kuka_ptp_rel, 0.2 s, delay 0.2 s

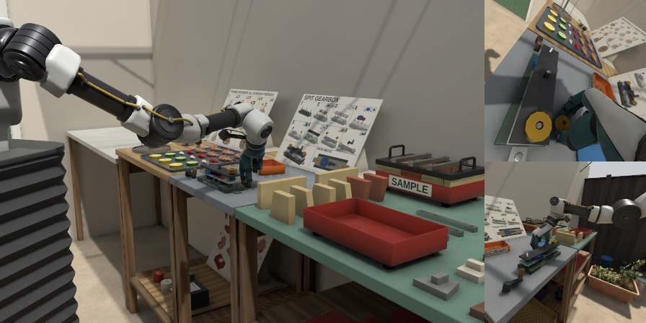R joints 45 31 48 52 -74 -56, 581 -455 16, 0 0 -100, 84 54 0, 24, tips 15 27 125, 24 65 126, 6 66 126, -10 40 66, -21 39 59. Torso joints 377. Base. Camera -783 -1009 386, 90 38 -20, 38 -92 -1

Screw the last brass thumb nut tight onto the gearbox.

PTP_REL {A1 -0.03, A2 0.00, A3 0.05, A4 0.00, A5 -0.01, A6 0.03}
GRIP(6.8)
SET_thumb({thumb_x 1.8, thumb_y 13.5, thumb_z -3.9})
SET_index({index_x -0.9, index_y -5.0, index_z -1.1})
SET_middle({middle_x 0.0, middle_y -4.6, middle_z -2.0})
SET_ring({ring_x 0.0, ring_y -0.2, ring_z -3.0})
SET_little({little_x -0.2, little_y 0.0, little_z -3.1})
